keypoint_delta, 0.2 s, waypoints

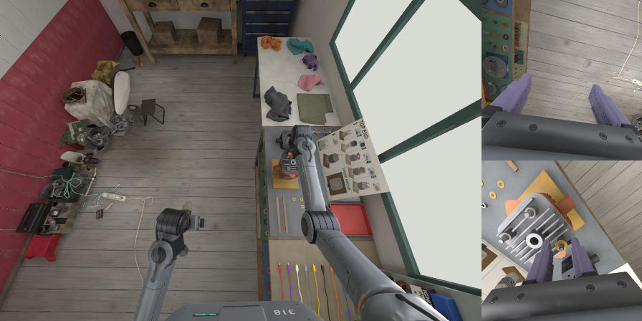R 254 779 375, 0 100 0, -86 0 51, 31. L -203 719 26, 0 100 0, -100 0 -3, 94. Base. Head -2 66. Camera 1008, 0 92 40, 100 0 0

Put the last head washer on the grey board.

R500507499500500502500500502 L500500500 B500500500
